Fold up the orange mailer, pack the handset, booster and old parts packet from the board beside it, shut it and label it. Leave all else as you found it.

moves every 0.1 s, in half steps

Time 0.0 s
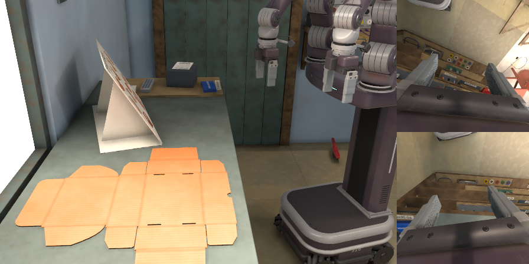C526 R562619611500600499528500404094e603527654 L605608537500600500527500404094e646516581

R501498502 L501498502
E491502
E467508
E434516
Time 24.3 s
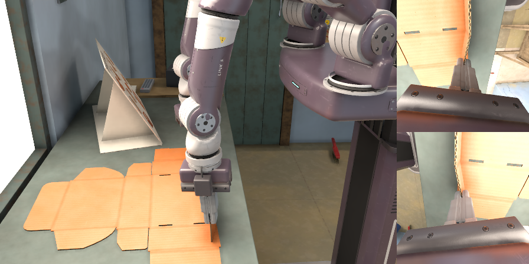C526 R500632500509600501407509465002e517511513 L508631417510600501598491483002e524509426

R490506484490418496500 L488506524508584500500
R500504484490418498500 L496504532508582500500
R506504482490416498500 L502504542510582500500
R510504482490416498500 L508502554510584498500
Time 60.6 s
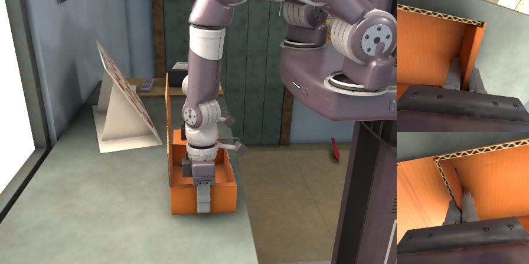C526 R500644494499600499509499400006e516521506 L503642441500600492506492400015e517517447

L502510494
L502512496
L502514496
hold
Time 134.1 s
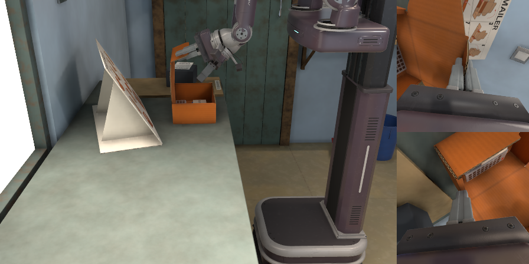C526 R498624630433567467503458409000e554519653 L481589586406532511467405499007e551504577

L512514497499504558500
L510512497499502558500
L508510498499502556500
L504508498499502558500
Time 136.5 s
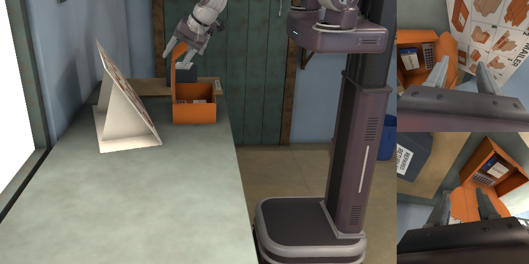C526 R493600643466587465570498429051e547489665 L479586563445582517417445495055e550483559

R483466513508460500504 L504504492512508471500
R466468506506446500500 L501508490516510463500
R448472499504430500500 L501512486521512453500
R431480492500422502500 L501516482527510448500
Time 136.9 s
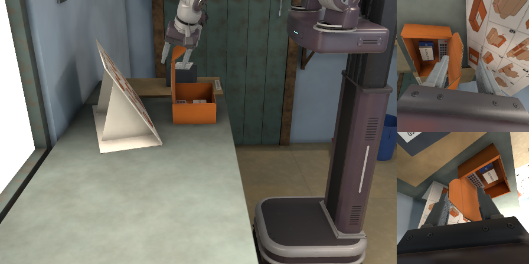C526 R487592645481589459592502460055e541490667 L479588561468590530405468496055e543490554

R427488484494422504500 L501514482529508452500
R453494487494450504500 L503506488520504471500
R488496495496482504500
L508494504502500500500
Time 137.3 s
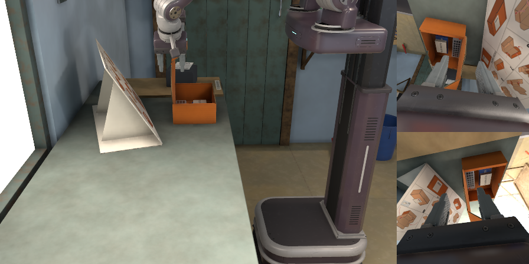C526 R474591642500589454600502504055e533502668 L478591558496589546400497497055e537503548

hold
R502500500500500500500
hold
hold
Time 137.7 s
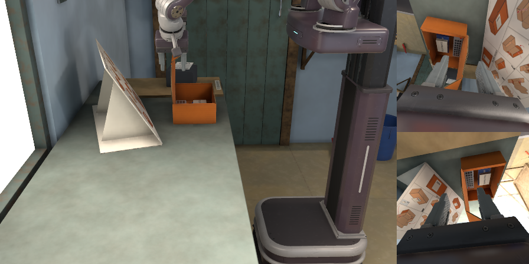C526 R475590642499588453600503505055e533502667 L479591558496588547400497497055e537503548

hold
hold
R506496502 L504496502
R506496502 L504496502
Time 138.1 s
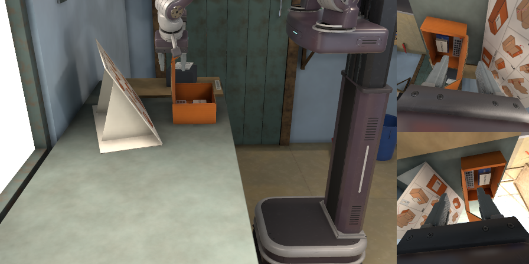C526 R475590642499588453600503505055e533502667 L479591558496588547400497497055e537503548

hold
hold
R501516486500502498490 L496516508500500498490
R500536472500504496465 L493534514500498496465
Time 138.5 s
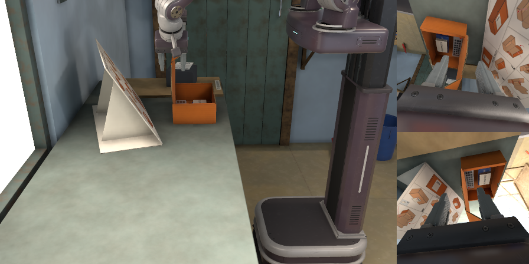C526 R475591641499588453600503504046e533503667 L478592559496588547400497497046e537504548

R500548468500504498500 L493548520
R503548474500502500480 L497548524500500500480
R503528486 L503528518
R508516492500504500500 L509514512500496500500
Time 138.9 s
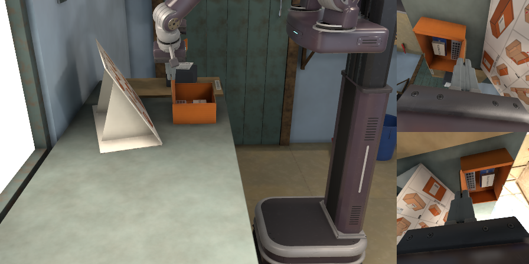C526 R475599636499588453600502502002e531508664 L477599562496588547400498497002e534510549

R513516489498522502500 L513516515502478502500
R523516487498544506500 L521516517502458506500
R533516484496556506500 L531516520504444508500
R537516482494560506500 L533516524506440508500
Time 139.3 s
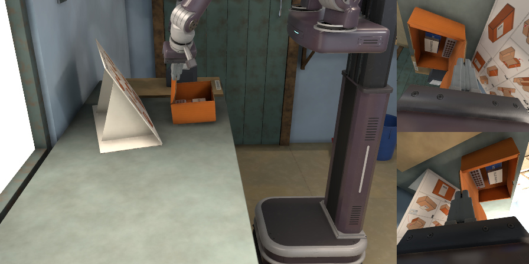C526 R478599636480587454596508473002e536499664 L481600562477587544406492468002e539500549

R537516478494560504500 L531514526508438506500
R535514476494560502500 L530514528508440504500
R533514474494558500500 L528512531506442504500
R529514474494554500500 L526514531508444502500e498488538
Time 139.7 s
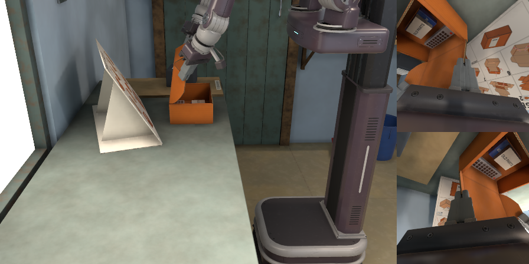C526 R484600633454582466570510429002e547495658 L487601565452582531434489426002e544492554

R525514477494546500500e558526467 L522512529508454500500e489498523
R521512479496538500500 L517512525506462500500
R521512483496534500500 L515512523506466500500
R517512483494526500500e547534487 L513510519506474500500e495502520
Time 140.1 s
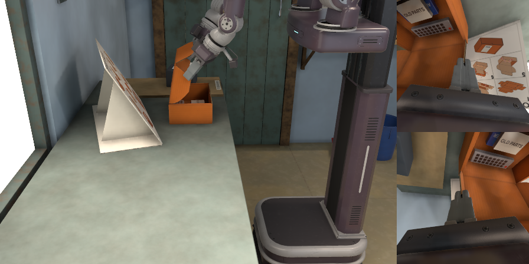C526 R487601630441579480541508409002e563503653 L490602569440579517464492407002e543491561

R515512485496518500500e511508485 L509510516504480498500
R511510485498516498500 L505508514504484498500
R511510485496516498500 L505508512504484498500
R509510487496514498500 L505508512504484496500
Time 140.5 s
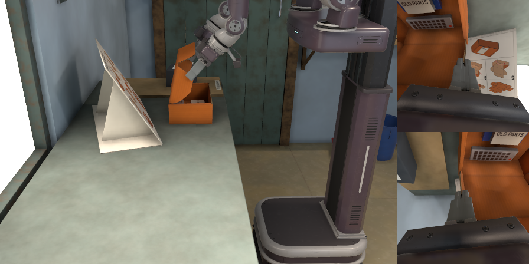C526 R489602628437576487525505403002e563502649 L492603571436576509479494402002e542492566

R509508487498514498500 L505508512504484496500
R511510485496522500500 L507510514506476500500
R515514483492532506500 L511512517510466505500
R519518485493528514500 L515516515509472514500
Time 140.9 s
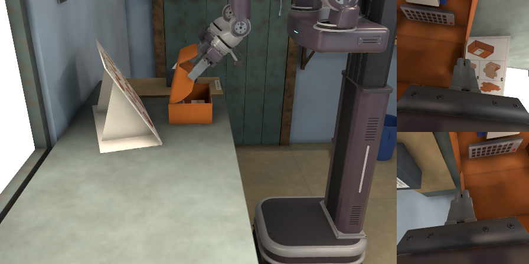C526 R491603626431573497505501400002e562502643 L493604574431572499500499400002e541494574

R522522491495514522500 L521520511505486520500
R524526497497504526500 L524524507503494526500
R524528501500500530500 L524526505502500530500
R524530501500500534500 L522528503500502532500
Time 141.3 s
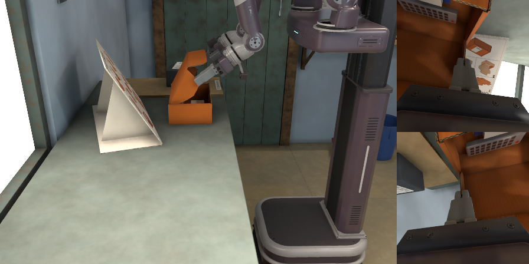C526 R495608625417556501497497400002e565512638 L497609575417556495508502400002e535509579

R522530501500500534500 L522528503500502534500
R516520499501498524500e484548471 L516516503499502524500
R510506499501498510500 L510504501
R504500500
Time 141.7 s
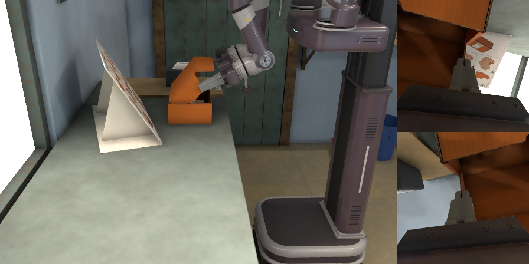C526 R498613624409541500498496400002e564522633 L500614575409541495507503400002e533525581

hold
L502496504500502500519
L500496502
L502496498
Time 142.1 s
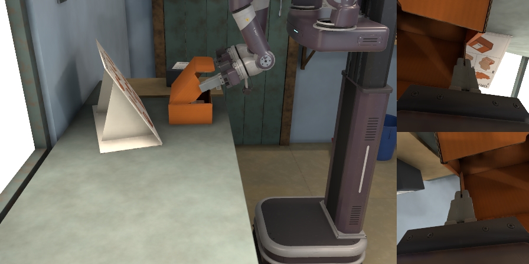C526 R499613625409541500498496400002e564522634 L500614575409541495507503400002e533525581

L514492497
L532486496
L546484497
L554484497
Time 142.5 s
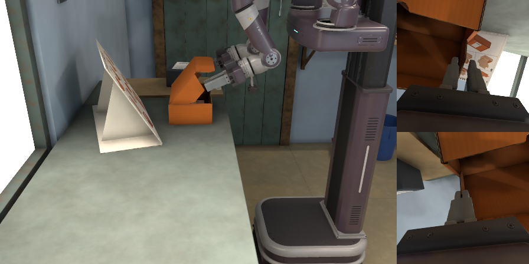C526 R499613624409541500499496400002e564522634 L506612574409541496506503400021e534525581

L530470470483504491500
L498448434461514476512
L480436433448526463500
L476434457444538457514
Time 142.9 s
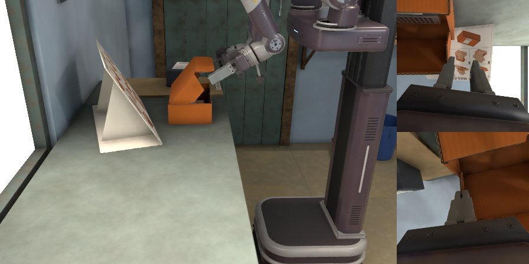C526 R498613624409541500499497400002e564522634 L508602564416554493494478403033e537505567

L475434485445548453500
L474434505447556447512
L475440523453562447500
L476448539461564448504
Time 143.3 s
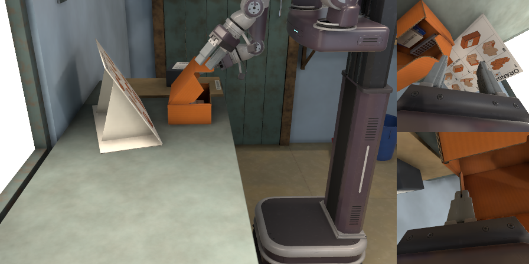C526 R499613624409541500499497400002e564522633 L503589563440580497445455430059e554476566

L482464541474550459500
L490482537489532475500
L494496534495520484500
L496500538497518488500
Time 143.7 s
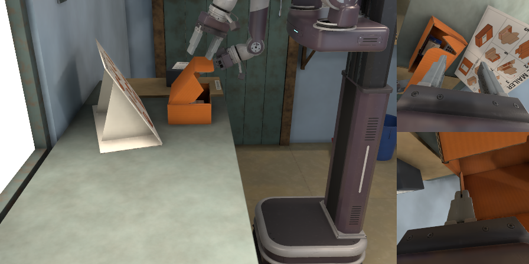C526 R499613624409541500499497400002e564522633 L500584571459591501419464455063e558472570

L498498536495516488500
L498496532493516486500
L496498532493516486503
L495504556493526478500
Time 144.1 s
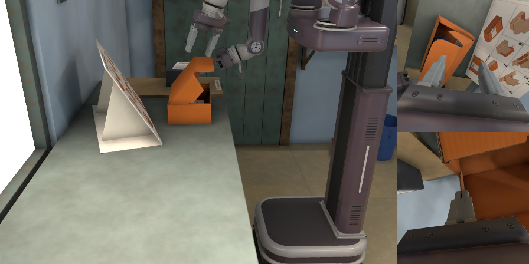C526 R499613624409541500499497400002e564522633 L499584578469595501410471467065e557473574

L493510593490542466500
L494530607490544466500
L499554596493530476500
L506550564497516488500
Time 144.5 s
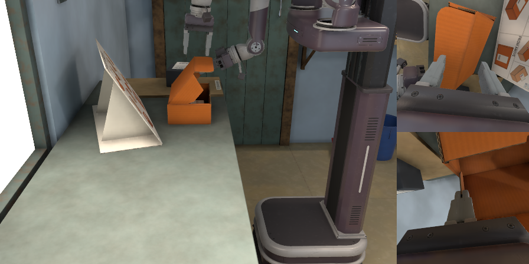C526 R498613624409541500499497400002e564522633 L497591599491600499401491495066e548483586

L505524526500506496500
hold
L502498500
hold
